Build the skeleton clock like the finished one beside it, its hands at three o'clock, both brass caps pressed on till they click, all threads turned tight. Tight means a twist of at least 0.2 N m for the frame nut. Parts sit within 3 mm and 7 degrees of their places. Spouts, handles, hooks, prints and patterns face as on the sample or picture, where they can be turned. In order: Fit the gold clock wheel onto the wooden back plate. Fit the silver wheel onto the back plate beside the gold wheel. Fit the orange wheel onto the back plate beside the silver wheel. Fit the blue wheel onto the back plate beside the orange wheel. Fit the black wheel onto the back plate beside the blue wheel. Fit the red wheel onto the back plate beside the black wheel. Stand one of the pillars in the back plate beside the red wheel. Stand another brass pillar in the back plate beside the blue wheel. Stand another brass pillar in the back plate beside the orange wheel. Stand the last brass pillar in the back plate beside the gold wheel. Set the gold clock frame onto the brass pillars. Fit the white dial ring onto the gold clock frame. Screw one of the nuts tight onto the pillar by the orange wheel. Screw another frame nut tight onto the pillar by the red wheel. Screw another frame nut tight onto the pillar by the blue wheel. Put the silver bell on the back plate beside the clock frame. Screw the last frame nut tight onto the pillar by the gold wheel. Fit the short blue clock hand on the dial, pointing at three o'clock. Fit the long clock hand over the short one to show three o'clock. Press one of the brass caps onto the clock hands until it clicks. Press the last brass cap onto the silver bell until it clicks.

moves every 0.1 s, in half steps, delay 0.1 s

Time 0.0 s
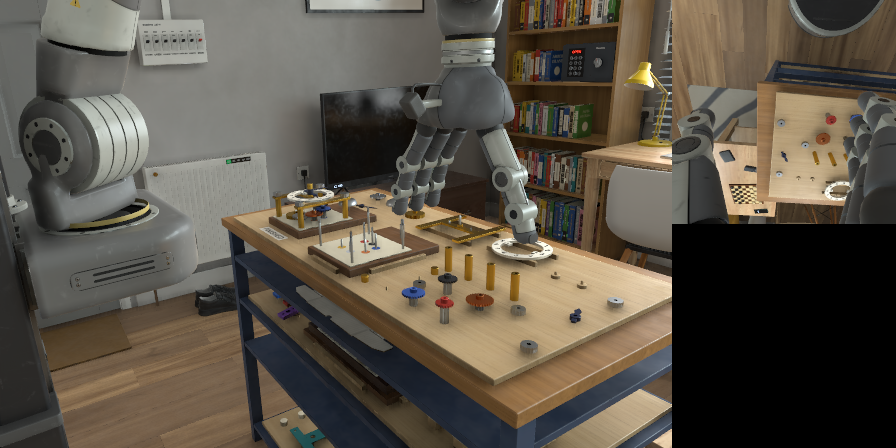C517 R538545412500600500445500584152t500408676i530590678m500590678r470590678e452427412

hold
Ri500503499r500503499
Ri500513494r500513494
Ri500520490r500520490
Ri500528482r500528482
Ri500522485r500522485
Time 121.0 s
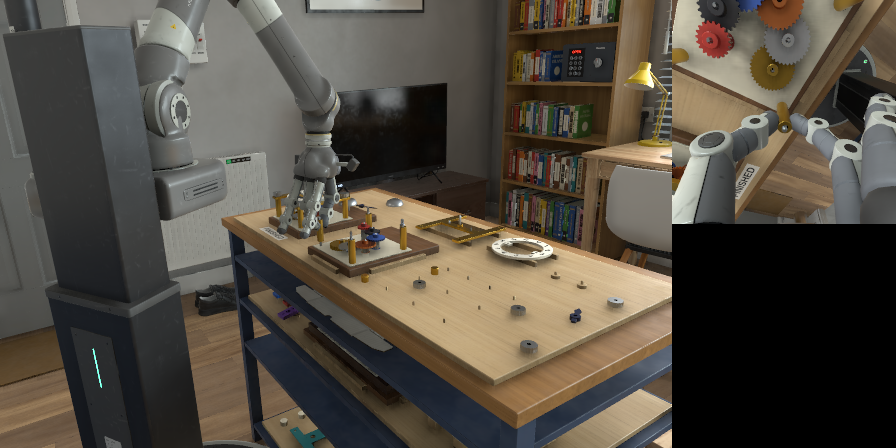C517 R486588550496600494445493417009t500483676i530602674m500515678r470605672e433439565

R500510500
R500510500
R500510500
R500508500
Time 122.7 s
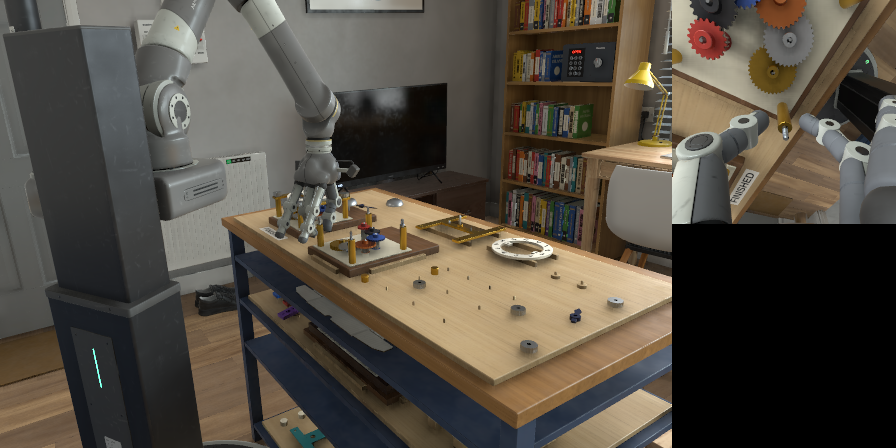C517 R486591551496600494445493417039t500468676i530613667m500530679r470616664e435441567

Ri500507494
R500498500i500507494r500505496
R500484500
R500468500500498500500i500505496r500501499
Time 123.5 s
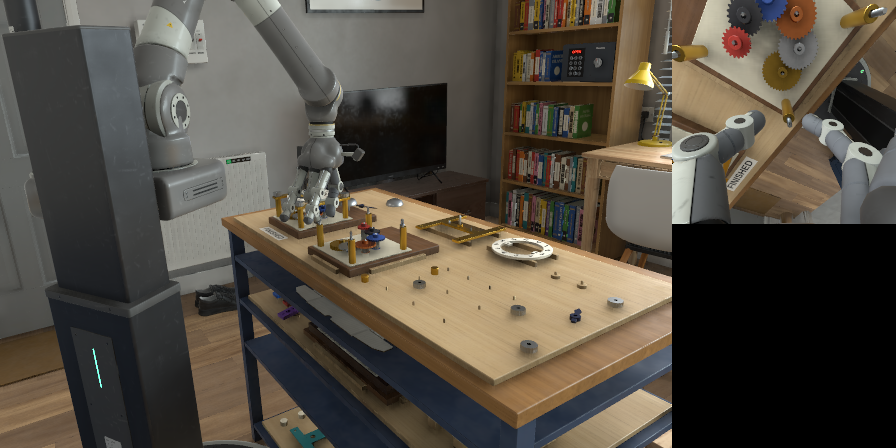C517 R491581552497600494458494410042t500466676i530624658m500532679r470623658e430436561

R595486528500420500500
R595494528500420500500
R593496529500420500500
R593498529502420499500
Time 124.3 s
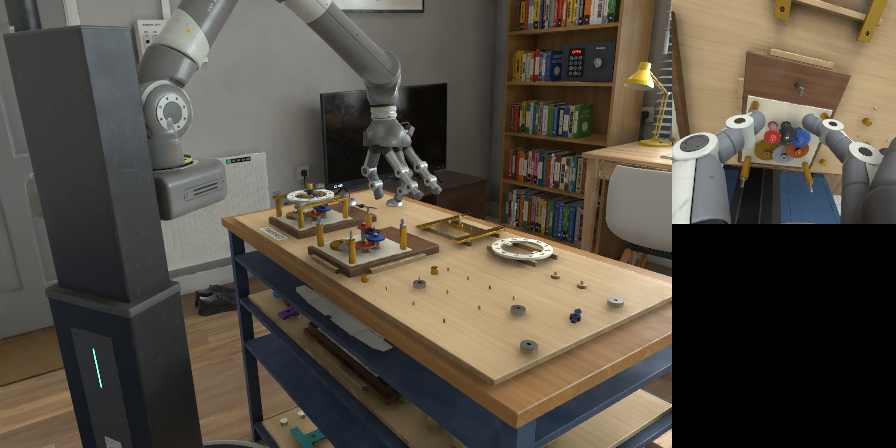C517 R531576564503600494570494429042t500466676i530624657m500532679r470623659e454444558

R595498528503420498500
R595498528503420501500
R592502528503420501500
R592508528502420499500
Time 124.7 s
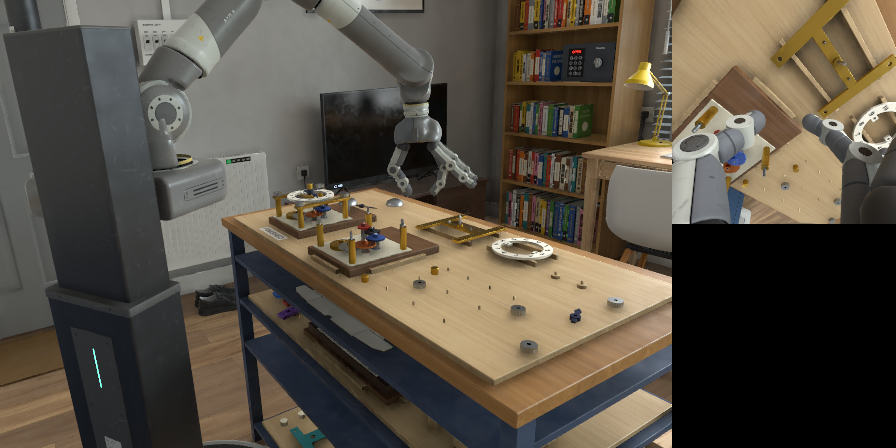C517 R555575571505600499599495490042t500466676i530624657m500532679r470622659e472455553

R589524527502424499500
R581540525502432499500
R558554518502450499500
R532556511502472499500
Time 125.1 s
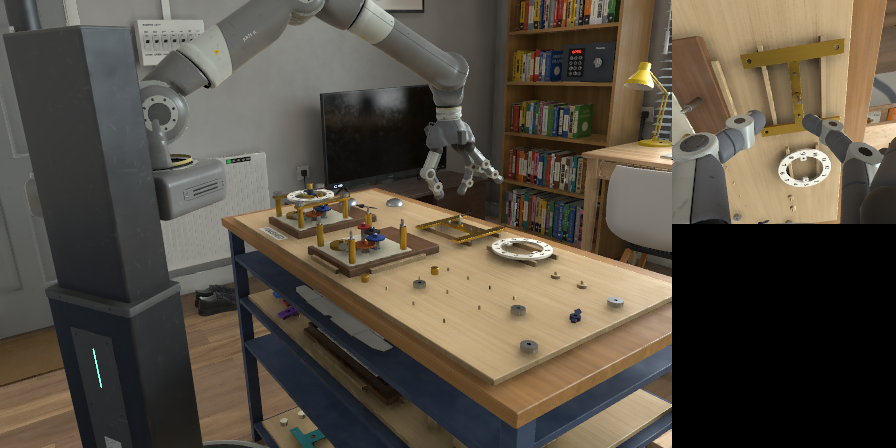C517 R572580576504600501592496539042t500466676i530624657m500532679r470622659e484467550

R512546504501488497500
R502532503
R498516501502500499500
hold
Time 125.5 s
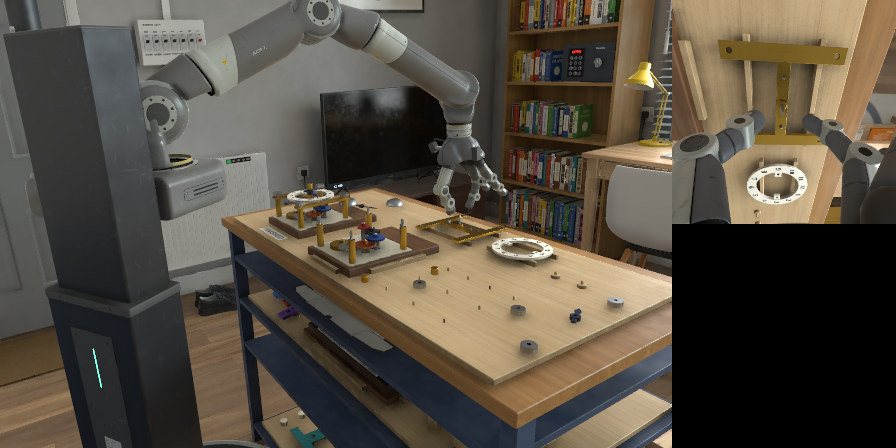C517 R576591578504600502586495551042t500466676i530624657m500532679r470622659e490476550

hold
hold
R500510500t500504500m500496500r500502498
R500522500t500505500m500494500
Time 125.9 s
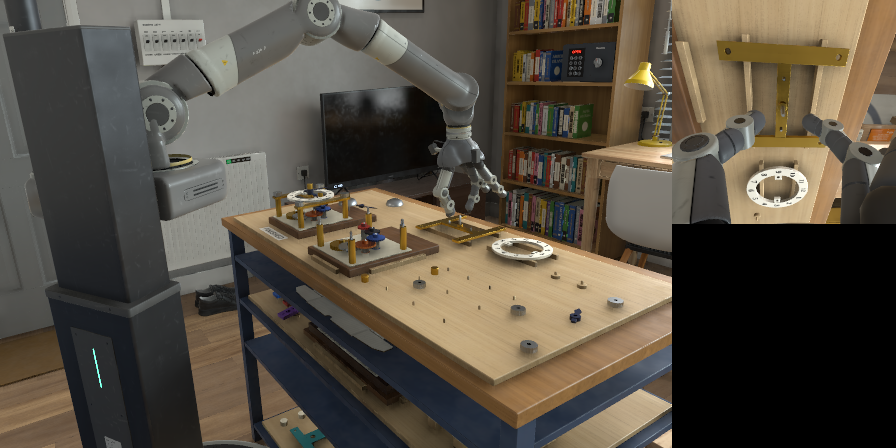C517 R576591578504600503586495551042t500466676i530624657m500532679r470622659e490476550

R500534500t500505500
R501542502t500505500m500494500
R500544500t500505500m500494500
R500538500t500505500m500494500
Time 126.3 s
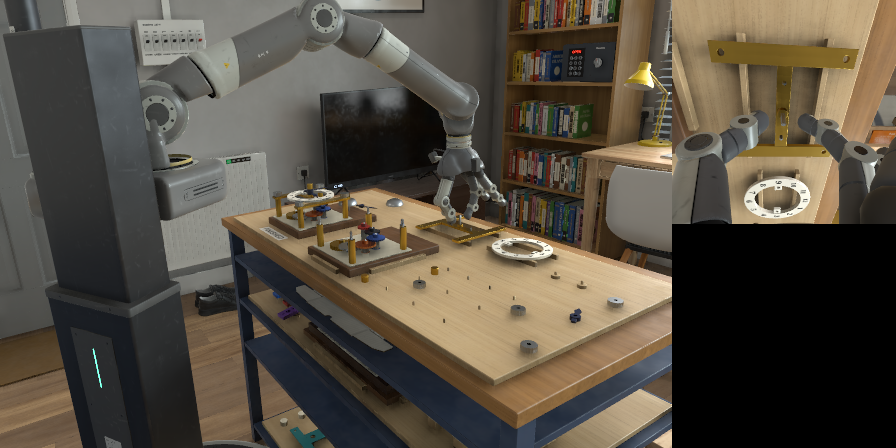C517 R576598578504600503586495551032t500471676i530624657m500526679r470621660e491480550

R500524500t500505500m500494500
R500512500t500505500m500494500
R500504500t500505500m500494500
Rt500505500m500494499
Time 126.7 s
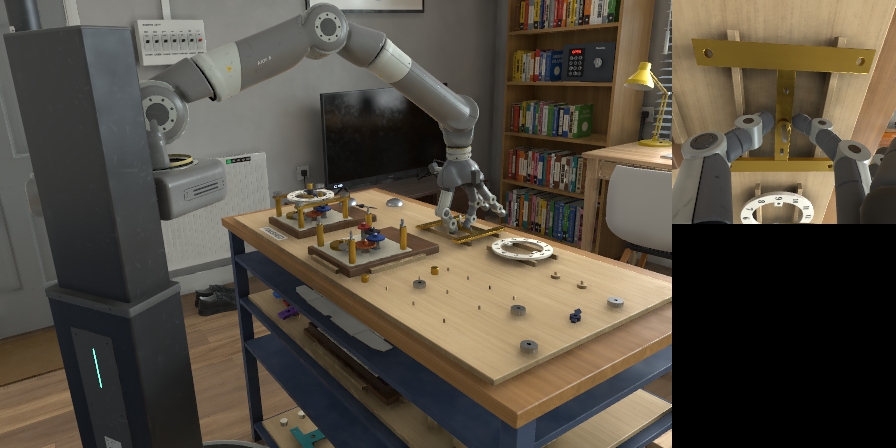C517 R576604578504600503586495551019t500477676i530624657m500519679r470621660e493483551

Rt500505500m500499499
Rt500506498i500499501m500489496
Rt500517493i500494505m500472487r500499500
Rt500526486i500493506m500457475r500496503
Rt500529485i500492506m500455472r500493506
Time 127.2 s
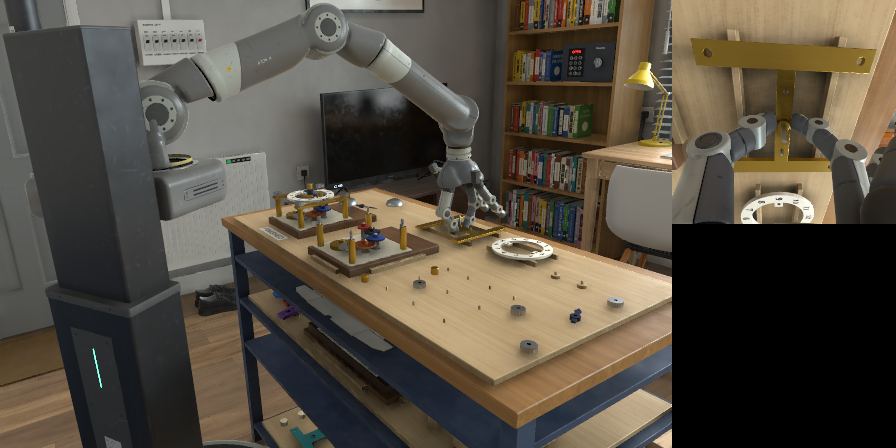C517 R576604578504600503586495551012t500480676i530622660m500515678r470619662e493483551

Rt500529485i500492506m500455472r500494504
R500496500i500492506r500496503
R500482500i500492505r500496503
R497464499i500492505r500494504
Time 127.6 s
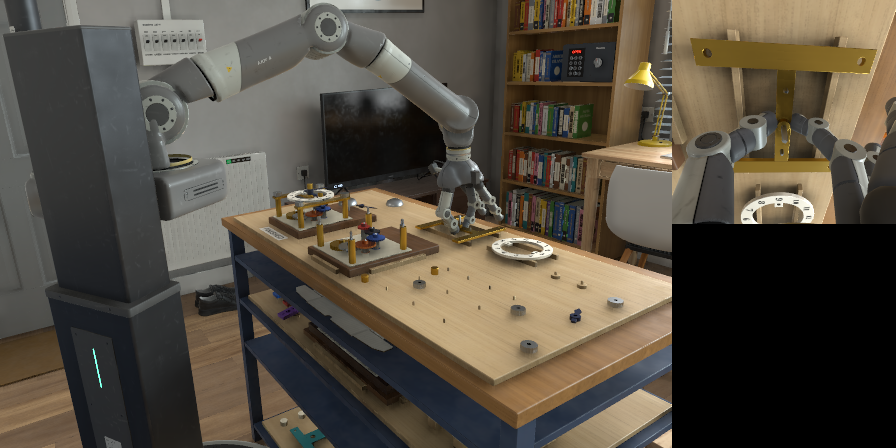C517 R576603578504600503586495551011t500481675i530611668m500515678r470611668e492482550

R484438493i500492505r500497502
R466418483i500492505
R439418469i500492505r500499500
R414430456
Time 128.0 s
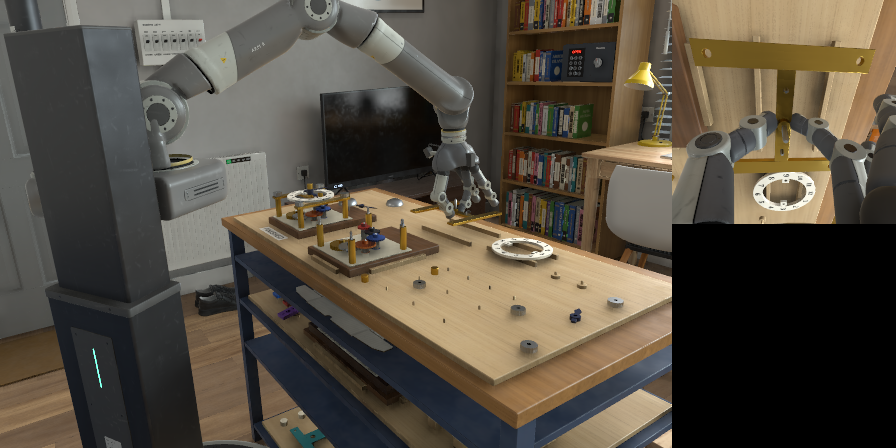C517 R571590575505600503586494551011t500481675i530603673m500515678r470608670e488473549

R398448448i500496502r500498501
R393460444r500495503
R389470442
R387474443
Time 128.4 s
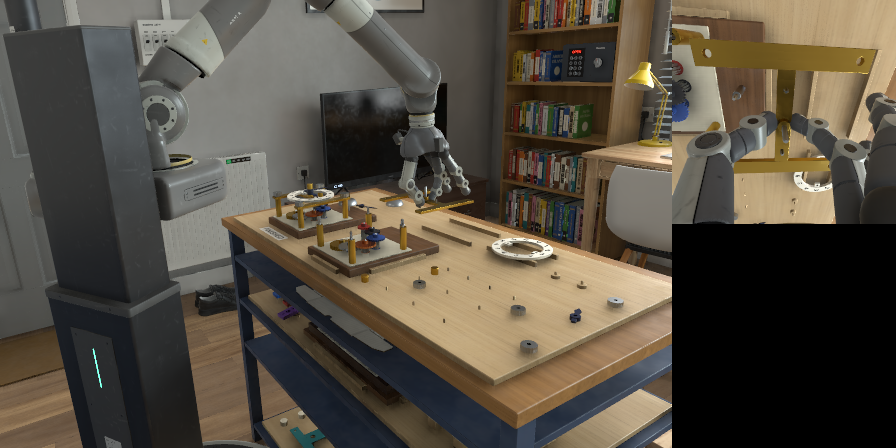C517 R549580564505600503586494551011t500481675i530598675m500515678r470604672e474450543

R387478443i500498500
R390480443
R399486447
R412496453i500499501
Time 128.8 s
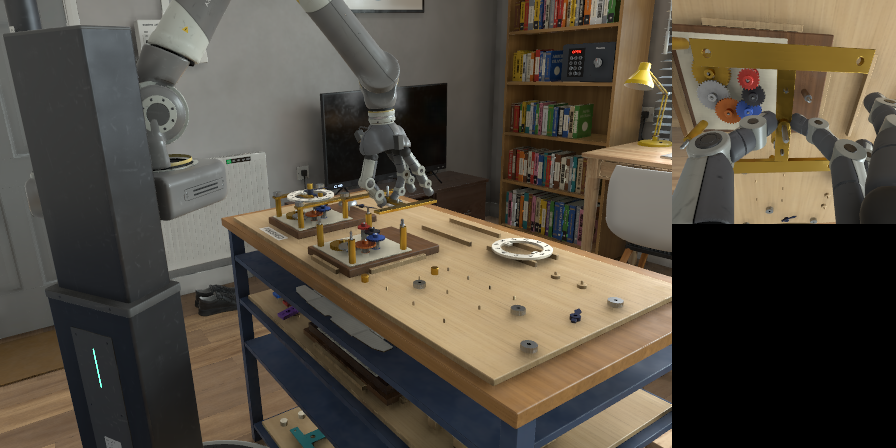C517 R522576551505600503586494551011t500481675i530595676m500515678r470601674e454433533

R430510463
R449520475
R473522486
R490518495
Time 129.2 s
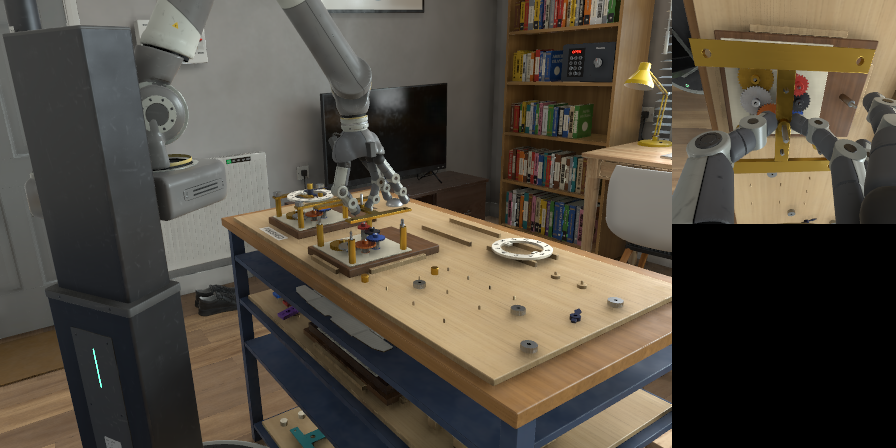C517 R511579545505600503586494551011t500481675i530595677m500515678r470601674e450431530

R496510498
hold
R500496500
hold
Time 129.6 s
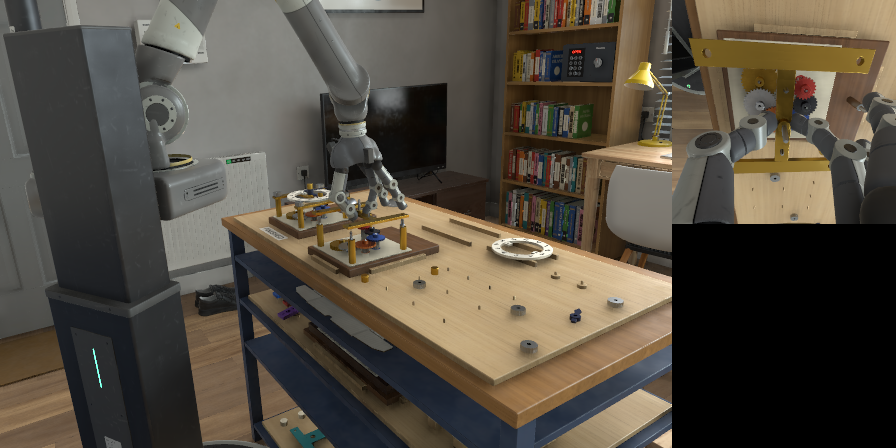C517 R510581544504600503586495551011t500481675i530595677m500515678r470601674e451431531

hold
hold
R500500500
R500504500502500496500
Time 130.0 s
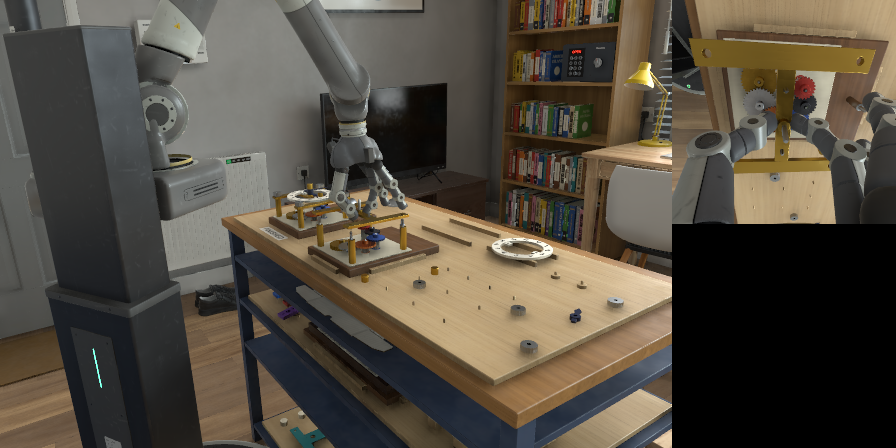C517 R510581544504600503586495551011t500481675i530595677m500515678r470601674e451431531

R500506500501500494500
R499508498501500497500
R499508498
R500508500
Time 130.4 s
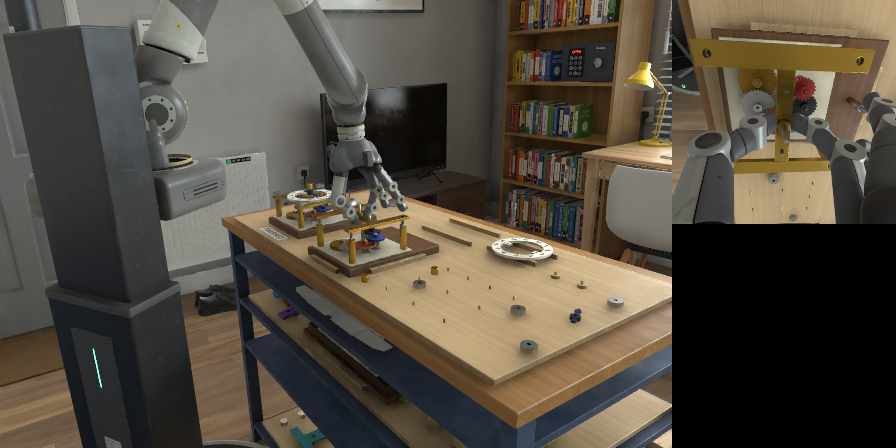C517 R510584544507600504586492551011t500481675i530595677m500515678r470601674e453432531

R500506500
R498506501
R500506500
R499508498
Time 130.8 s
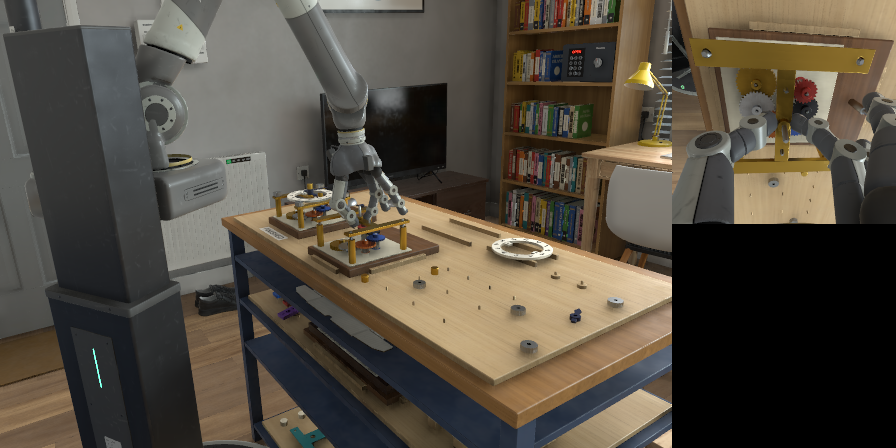C517 R510586545506600504586493551011t500481675i530595677m500515678r470601674e454433531

R500508500
R500506500
R500504500
hold
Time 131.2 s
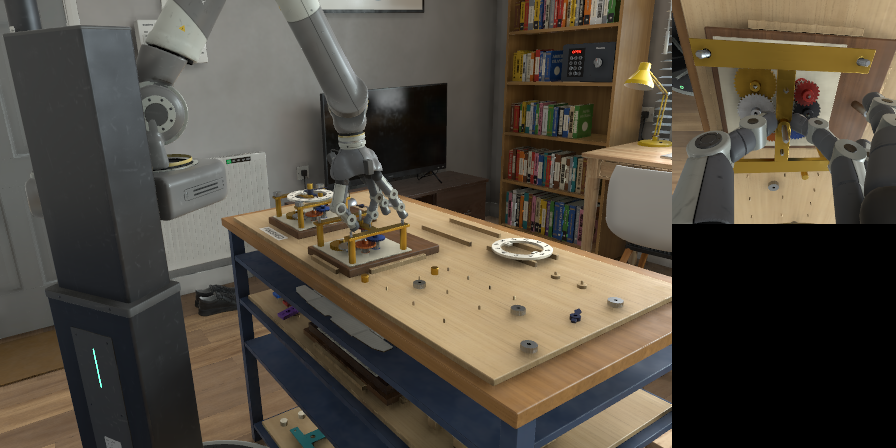C517 R510588545507600504586492551011t500481675i530595677m500515678r470601674e456434532

R500496500
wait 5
R500500500t500519491m500469484
Rt500505498m500492497
R500498500t500499500m500501500
Rt500498500m500502500
Rt500497500m500503500
Rt500495500i500504498m500506500r500503498
Rt500493500i500517491m500507499r500513492
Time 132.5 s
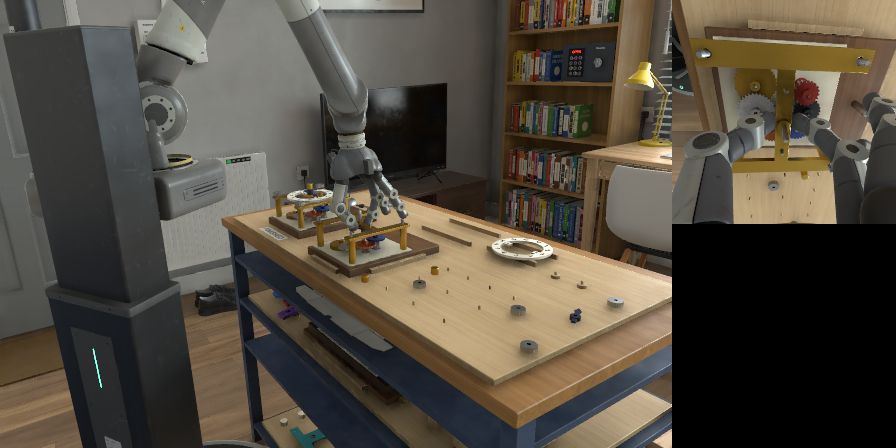C517 R510587545507600504586492551017t500478675i530595677m500518679r470601674e456434531

Rt500495500i500517491r500514491
Rt500499500i500516490m500502500r500513491
Ri500511492r500507494
R499496498i500508493r500506495
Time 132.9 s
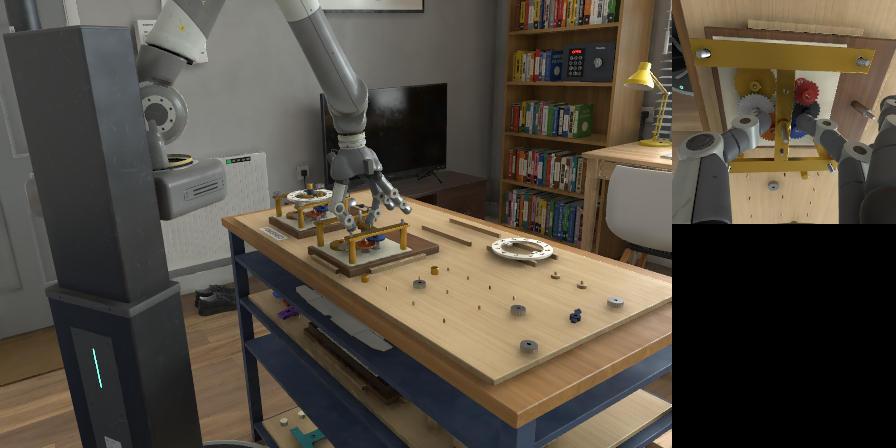C517 R510587545507600504586492551028t500473676i530611668m500524678r470614666e456434531

R499482498i500510492
R500464500r500506495
R498444501i500506495
R498432501i500502498r500505496
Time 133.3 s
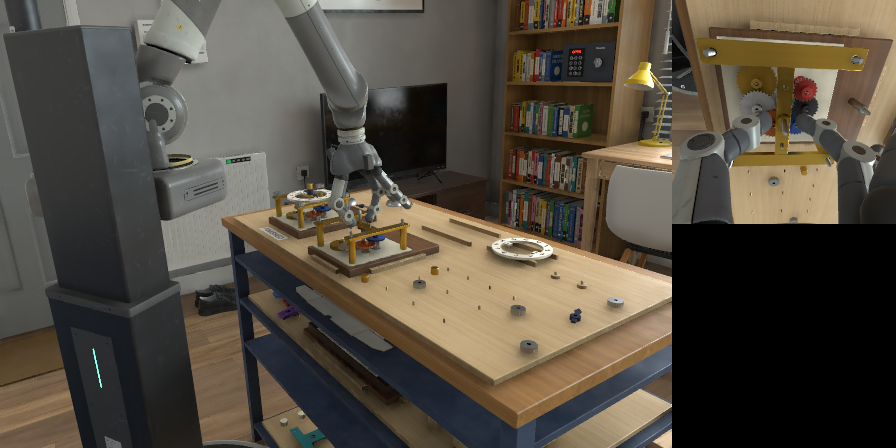C517 R510583544507600504586492551027t500474675i530623659m500524678r470616665e452432530

R500434500
R502446499r500505496
R500462500i500503497r500505496
R501478502r500505496
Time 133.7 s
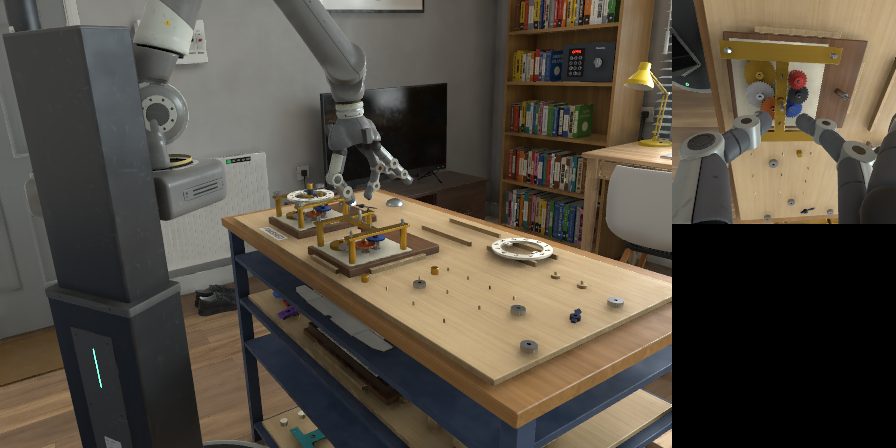C517 R510569544507600504586492551027t500474675i530622659m500524678r470621661e440426526

R501490502
hold
hold
B500500498
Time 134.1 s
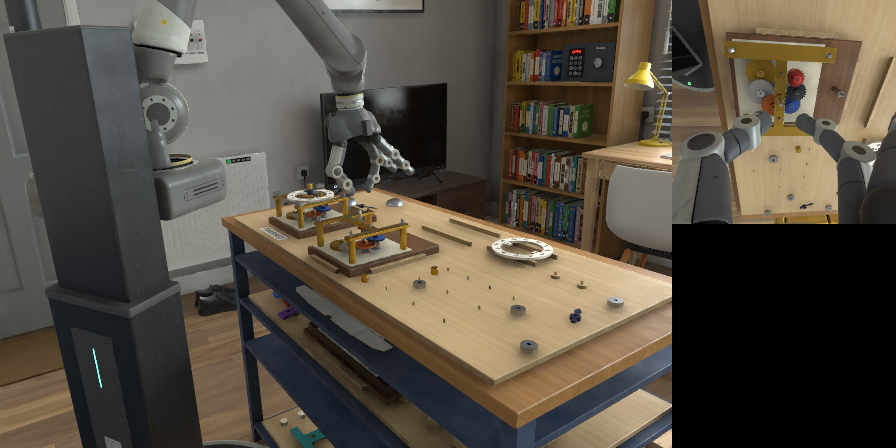C517 R510567545507600504586492551027t500474675i530622659m500524678r470624657e439426526

B500500488
B501500472
R501500497 B501500455
B501500443
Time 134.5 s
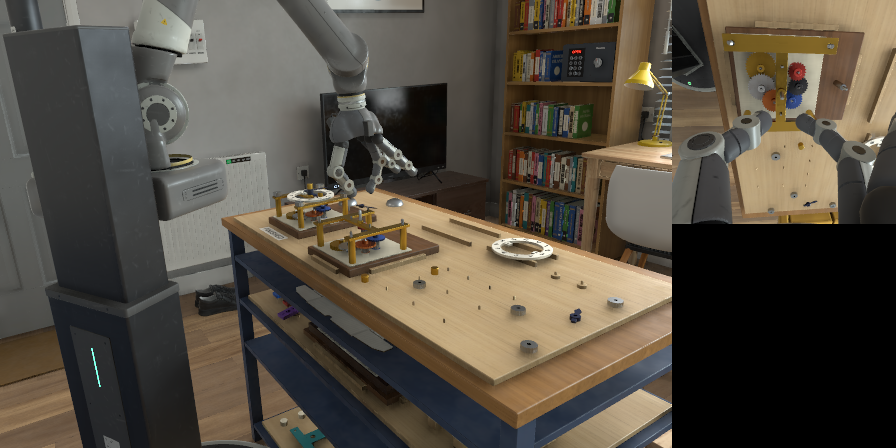C517 R513567539507600503588492546027t500474675i530622659m500524678r470625657e442426523

R501500497 B501500436
B501500435
B501500439
B501500447
